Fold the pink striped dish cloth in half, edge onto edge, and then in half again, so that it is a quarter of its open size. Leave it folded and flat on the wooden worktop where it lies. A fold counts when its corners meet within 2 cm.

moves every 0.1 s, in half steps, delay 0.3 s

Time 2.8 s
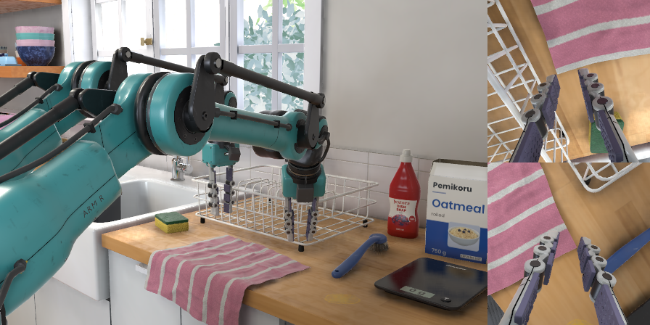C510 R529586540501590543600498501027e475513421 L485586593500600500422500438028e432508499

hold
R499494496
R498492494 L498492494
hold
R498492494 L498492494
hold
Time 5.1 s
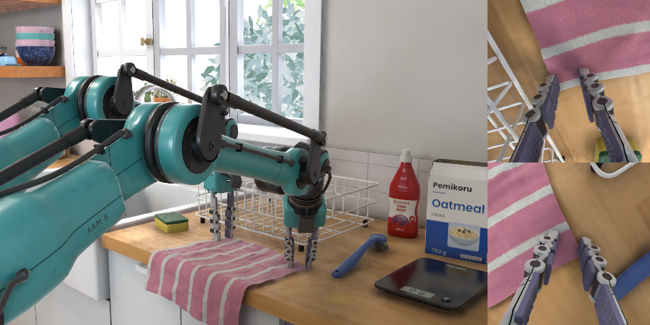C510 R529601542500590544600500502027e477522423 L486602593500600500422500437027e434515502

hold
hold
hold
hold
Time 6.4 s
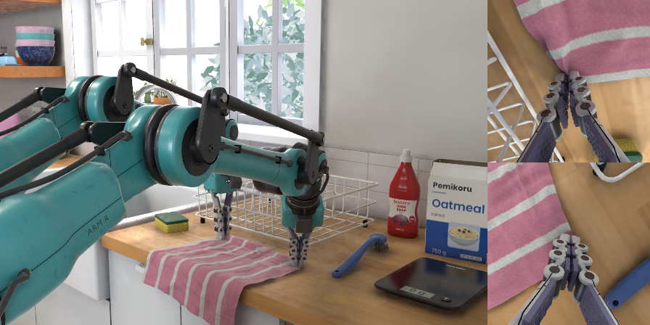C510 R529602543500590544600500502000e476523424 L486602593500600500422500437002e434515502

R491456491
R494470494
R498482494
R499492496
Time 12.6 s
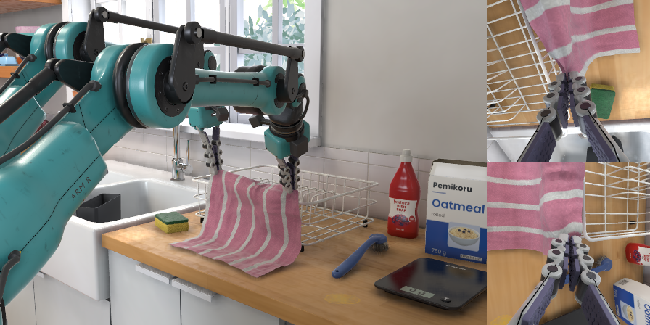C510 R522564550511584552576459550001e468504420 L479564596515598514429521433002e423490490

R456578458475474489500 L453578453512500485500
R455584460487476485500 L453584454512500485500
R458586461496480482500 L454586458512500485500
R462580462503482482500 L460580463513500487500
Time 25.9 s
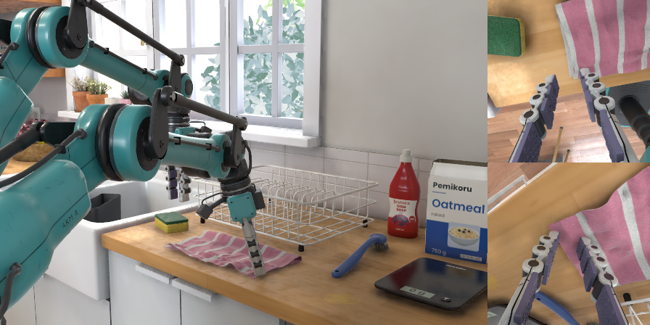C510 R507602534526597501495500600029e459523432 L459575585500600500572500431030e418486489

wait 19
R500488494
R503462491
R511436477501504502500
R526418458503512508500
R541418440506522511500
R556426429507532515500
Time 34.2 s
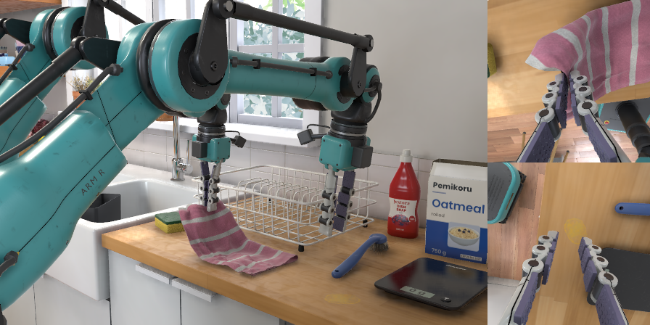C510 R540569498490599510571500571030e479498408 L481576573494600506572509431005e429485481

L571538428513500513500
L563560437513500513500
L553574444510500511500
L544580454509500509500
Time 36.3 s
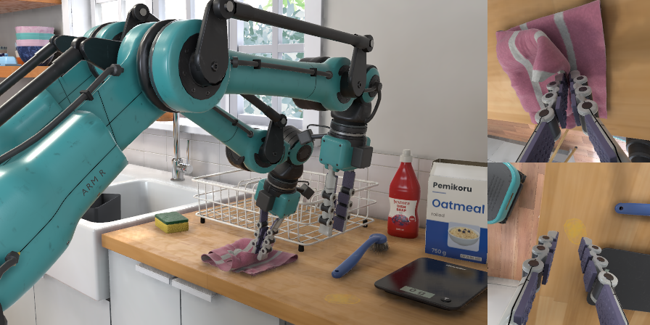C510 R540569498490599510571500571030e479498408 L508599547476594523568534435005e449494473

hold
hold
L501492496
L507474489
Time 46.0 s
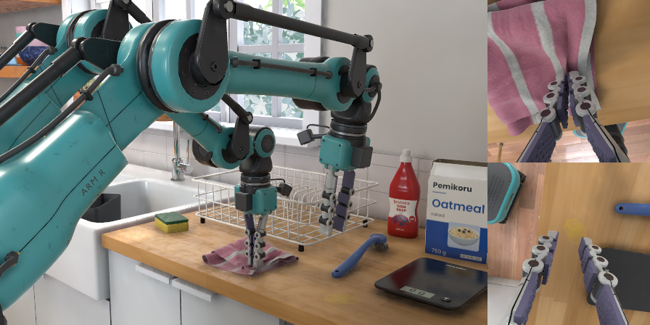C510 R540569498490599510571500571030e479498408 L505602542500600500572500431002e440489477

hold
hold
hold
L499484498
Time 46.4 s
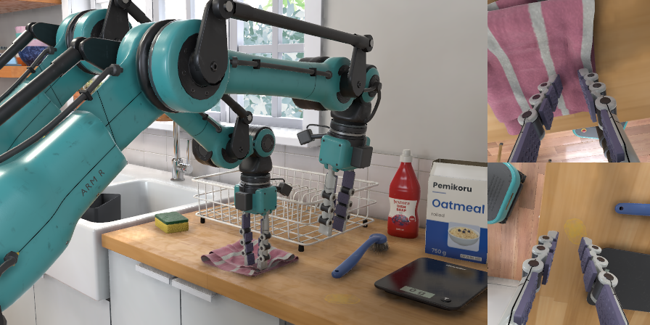C510 R540569498490599510571500571030e479498408 L505602542500600500572500431031e440489477

L499456498
L494424500
L485400501
L475388506
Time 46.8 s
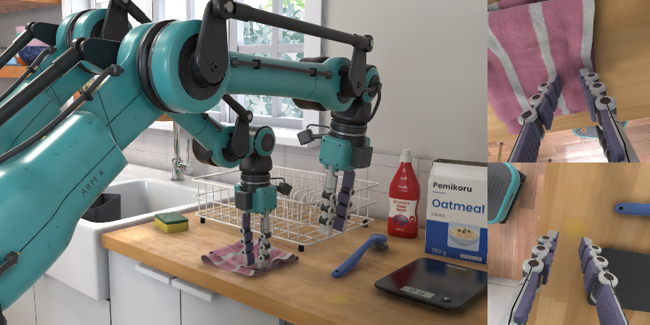C510 R540569498490599510571500571030e479498408 L505600542500600500572500431032e440488476

L466386511
L459388516
L457390516
L459394516
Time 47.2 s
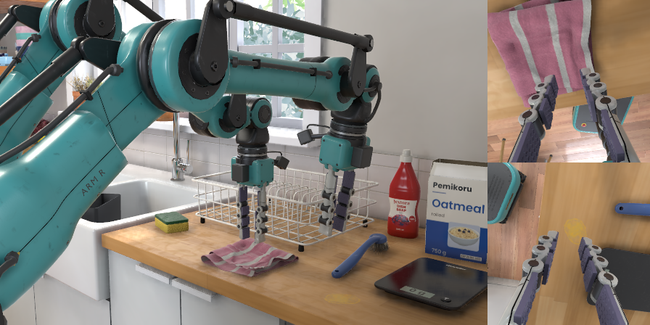C510 R540569498490599510571500571030e479498408 L502582543500600500572500431032e434481472

L462402513
L466416511
L473432509
L481452506
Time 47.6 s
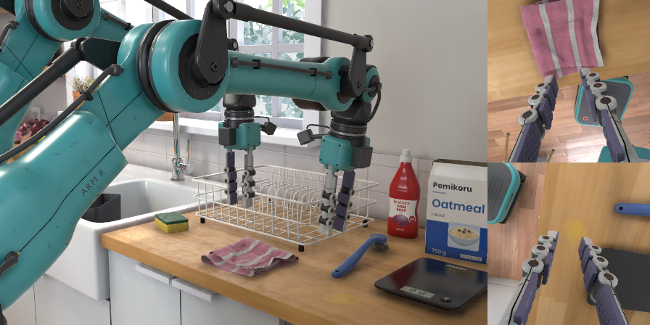C510 R540569498490599510571500571030e479498408 L496566546500600500572500431032e428476469

L490472501
hold
hold
hold
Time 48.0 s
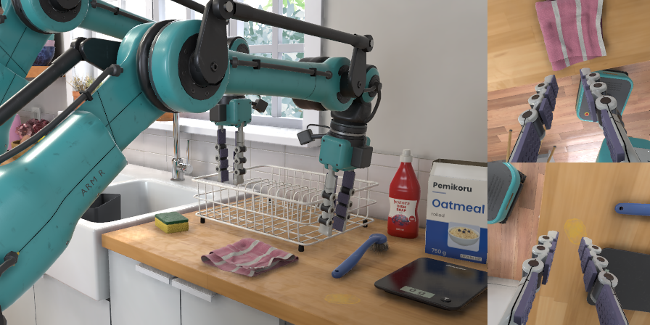C510 R540569498490599510571500571030e479498408 L492555548500600500572500431032e424473467

L503516491500512500496
L509536484500522500500
L518558477500534500500
L523568473502540499500
L522574472502546499500
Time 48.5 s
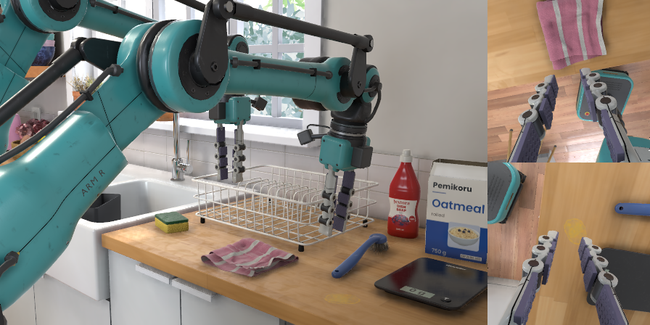C510 R540569498490599510571500571030e479498408 L492556548500600500571500430032e424473467

L521574470500546500500
L521574470500546500500
L523574469500546500500
L523576469500546500500
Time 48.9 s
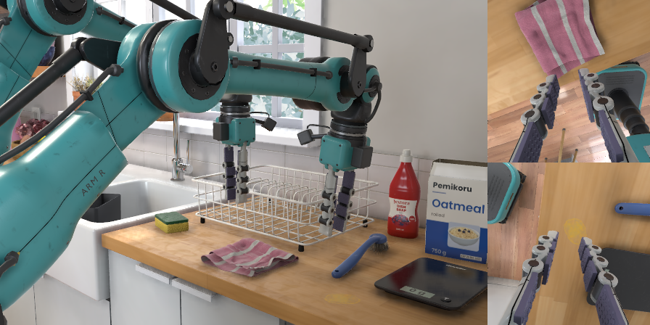C510 R540569498490599510571500571030e479498408 L496569544500600500551500414028e428475467

L523574469500546500500
L520570472500542500500
L519566475500538500500
L513558477500526500500
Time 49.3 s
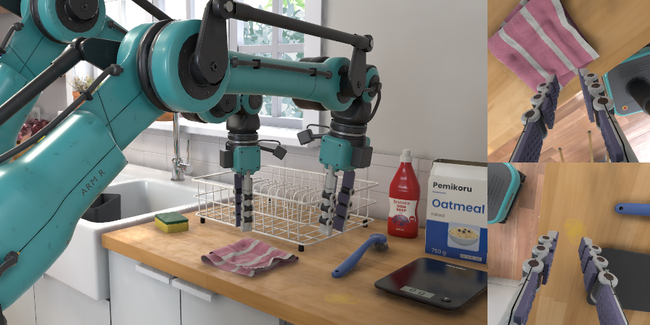C510 R540569498490599510571500571030e479498408 L500583539500600500525500403028e432479469

L506550479
L501540483
L499530484
L500522487
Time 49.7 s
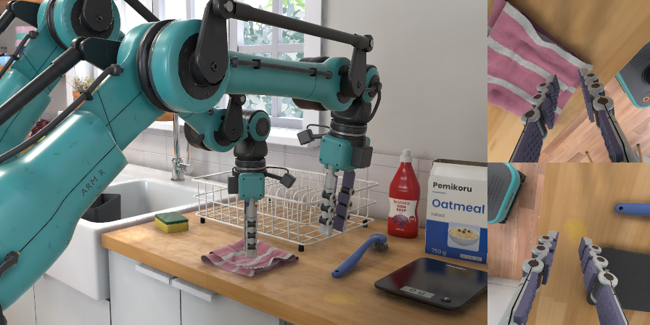C510 R540569498490599510571500571030e479498408 L503595535500600500504500400028e437482471

L499516492
L499508496
L499502498
hold
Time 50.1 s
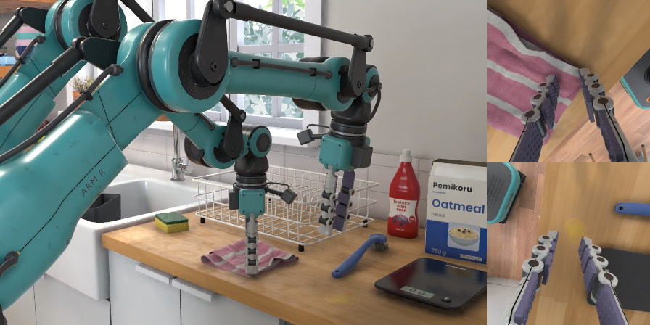C510 R540569498490599510571500571030e479498408 L503601533500600500504500400028e438484472

hold
L499502498500500500490
L499500498500500500490
L499500498500500500490
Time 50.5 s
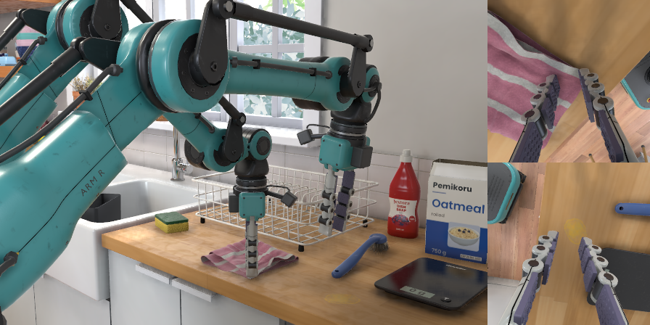C510 R540569498490599510571500571030e479498408 L503602532500600500504500400028e439484472

L499500498500500500490
L499500498500500500491
L499500498500500500491
L499500498500500500494
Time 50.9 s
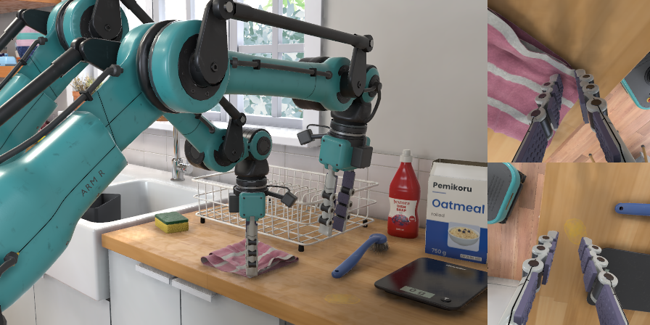C510 R540569498490599510571500571030e479498408 L503602532500600500504500400019e439484472

L499500498500500500495
hold
hold
hold
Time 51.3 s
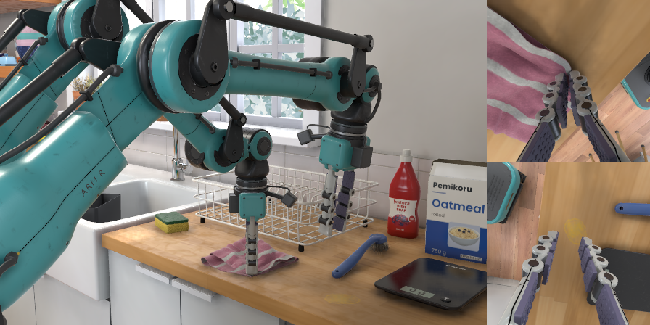C510 R540569498490599510571500571030e479498408 L503602532500600500504500400002e439484472

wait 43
L499498498500500500528
hold
hold
hold
hold
hold
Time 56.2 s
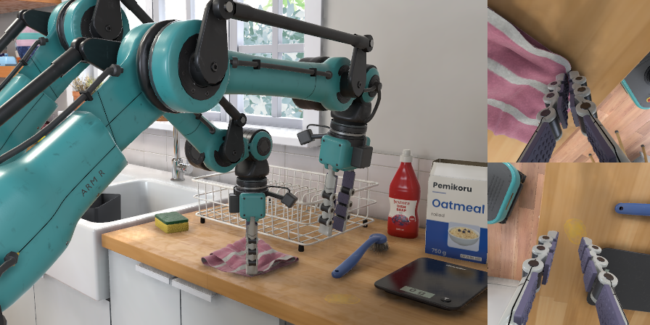C510 R540569498490599510571500571030e479498408 L503602532500600500504500400014e439484472

hold
hold
L497484499
L497458499
L494426500500496500500
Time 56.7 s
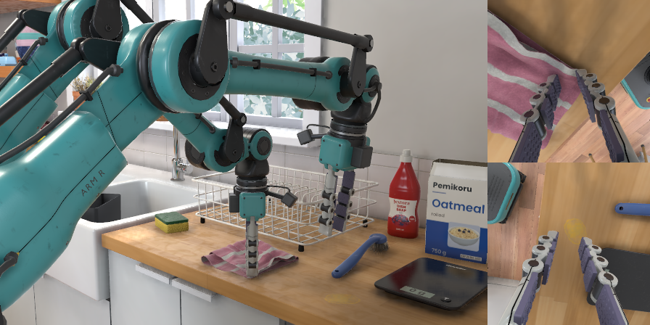C510 R540569498490599510571500571030e479498408 L503602532500600500504500400029e439484472

L488400502500488500500
L479388507500478500500
L471386514502466499500
L466386518502460499500
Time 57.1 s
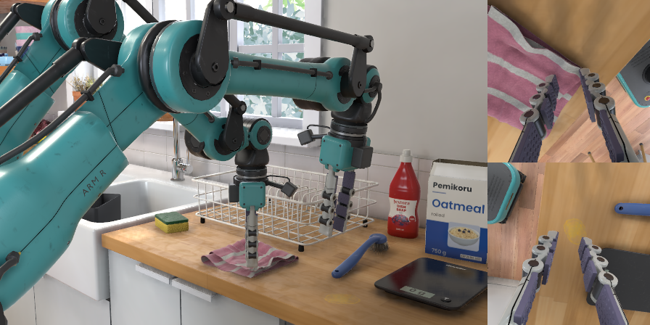C510 R540569498490599510571500571030e479498408 L503592533500600500506500400030e435480469

L464388518500456500500
L465394516500458500500
L467404515500462500500
L471416514500468500500
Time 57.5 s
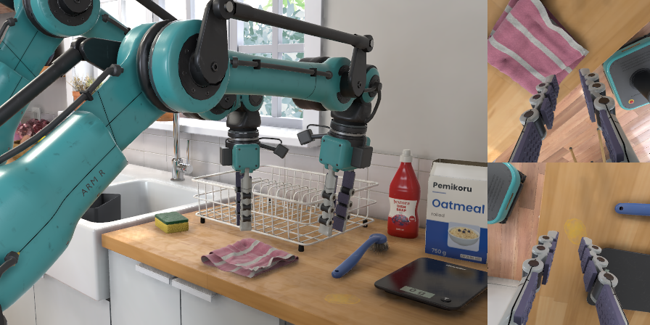C510 R540569498490599510571500571030e479498408 L498573536500600500527500404030e427474464

L477432512500474500500
L484452508500480500500
L491472503
hold
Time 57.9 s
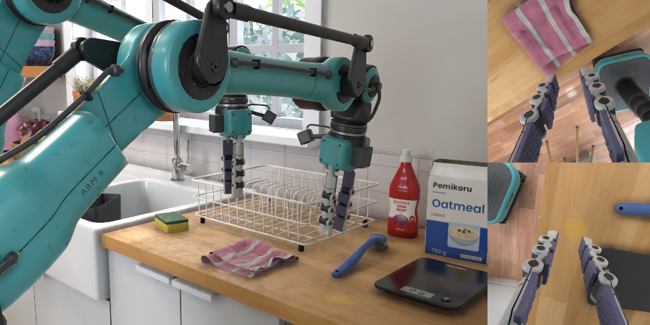C510 R540569498490599510571500571030e479498408 L493558539500600500546500411030e422470462

hold
hold
L516520505502496499500
L535546511502490499500
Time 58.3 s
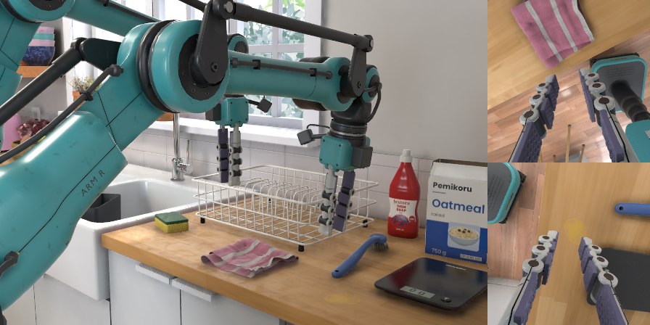C510 R540569498490599510571500571030e479498408 L492555540500600499550500414030e421470461

L556572521500486500500
L566584527500482500500
L569590530500482500500
L569592530500482500500
L568592528500482500500
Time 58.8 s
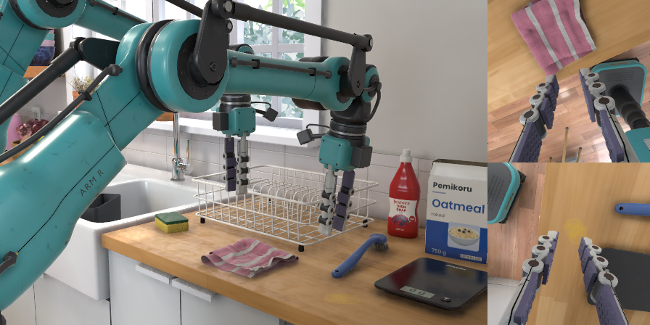C510 R540569498490599510571500571030e479498408 L497562542500600500554500416030e426473465

L569592530502482499500
L566588528502482499500
L561580524502484499500
L541568516501488497500
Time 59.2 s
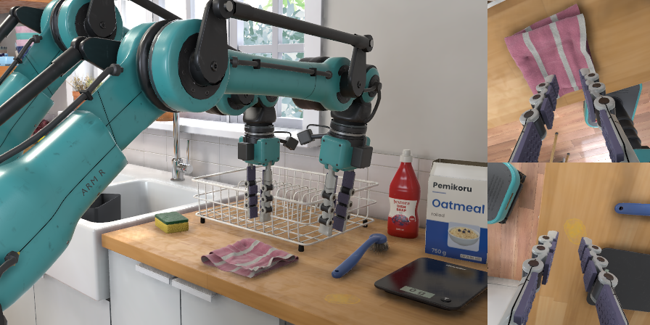C510 R540569498490599510571500571030e479498408 L509578547500600499563500422030e437485474

L522556508
L508540506
L504528505500500500500
L504520505
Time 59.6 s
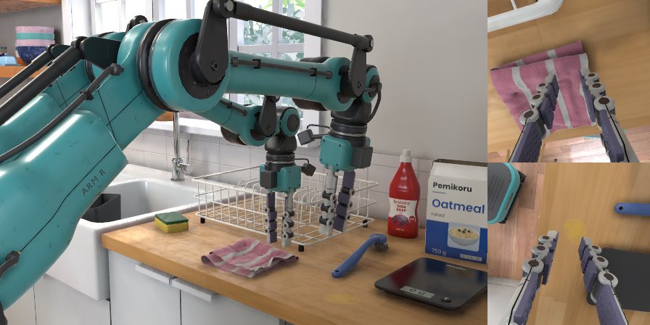C510 R540569498490599510571500571030e479498408 L520595552500600500571500429030e447500482

L503516503
L503510501
hold
hold
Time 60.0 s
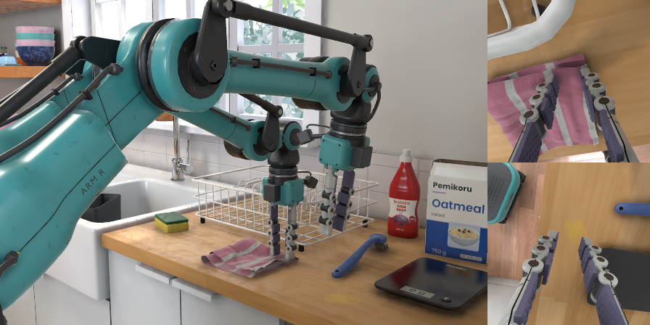C510 R540569498490599510571500571030e479498408 L521601554500600500571500429030e449504484

hold
L499474498
L497444497
L484416489502504499500
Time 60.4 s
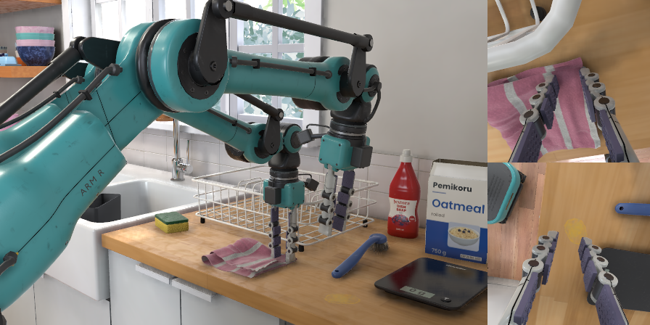C510 R540569498490599510571500571030e479498408 L521601554500600500571500429030e449504484

L466400480502508499500
L446398472500514500500
L434404467500516500500
L429410465500518500500
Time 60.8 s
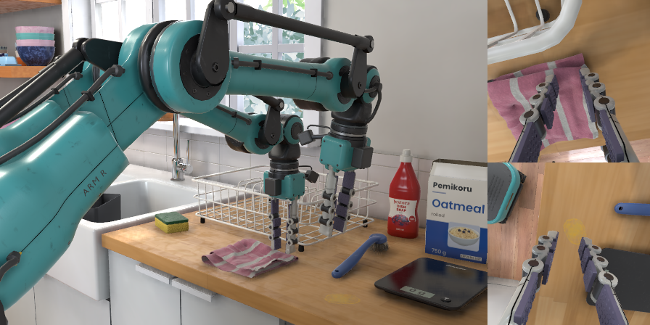C510 R540569499490599510571500571030e479498408 L520593553500600500570500429030e445497481

L429412463500518500500
L429410463500518500500
L431412464500518500500
L436420467500516500500
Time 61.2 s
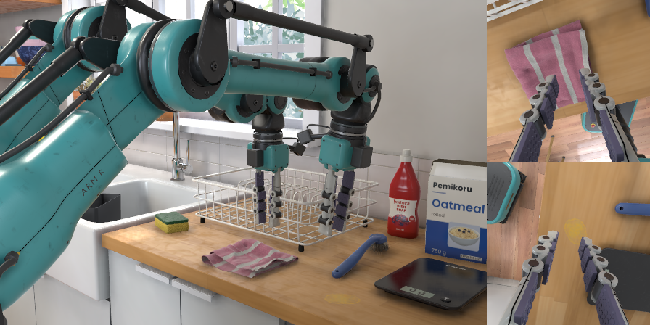C510 R540569498490599510571500571030e479498408 L511578549500600500564500423030e438486475

L444430470501514502500
L454442475499512503500
L464454480
L477470487500506500500
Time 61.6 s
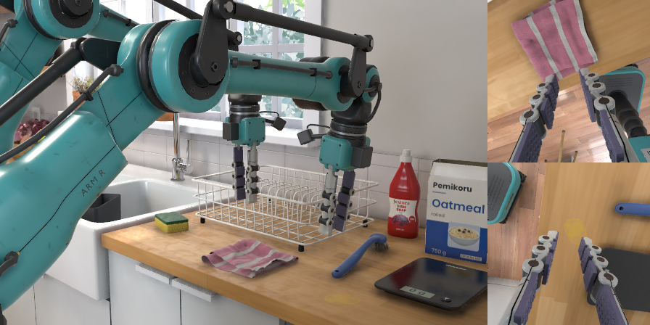C510 R540569498490599510571500571030e479498408 L498562542501600500555500416030e425473465

L487484492500502500500
hold
hold
hold
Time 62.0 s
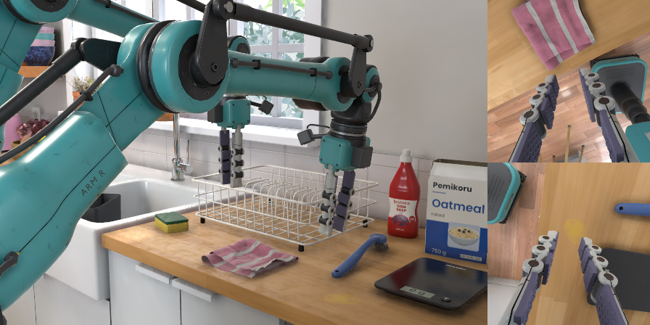C510 R540569498490599510571500571030e479499408 L492555540500600500550500414030e421470461

hold
hold
hold
hold
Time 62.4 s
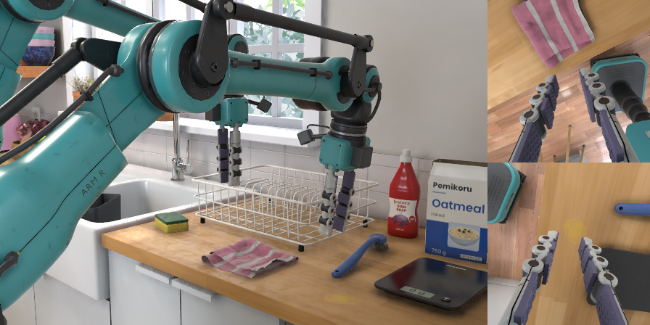C510 R540569498490599510571500571030e479498408 L492555540500600500550500414030e421470461

hold
hold
hold
hold
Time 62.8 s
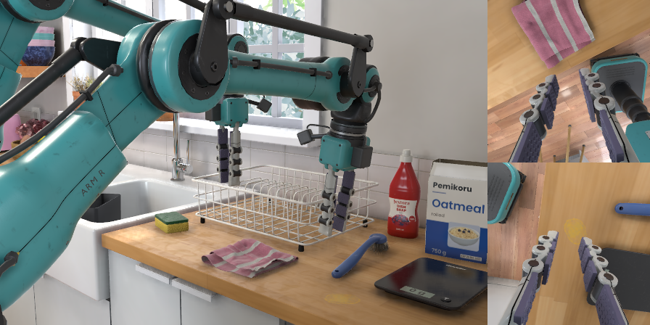C510 R540569498490599510571500571030e479498408 L491555540500600500550500414030e421470461

hold
hold
hold
hold
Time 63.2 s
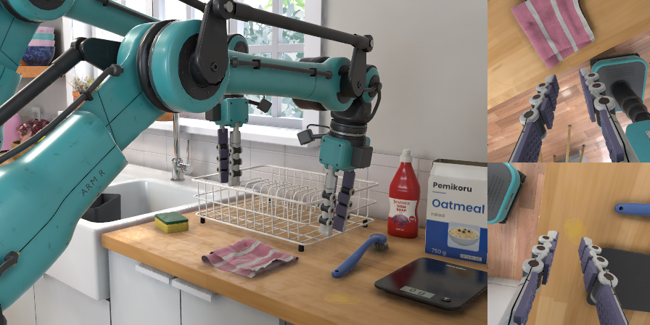C510 R540569498490599510571500571030e479498408 L492555540500600500550500414030e421470461

done
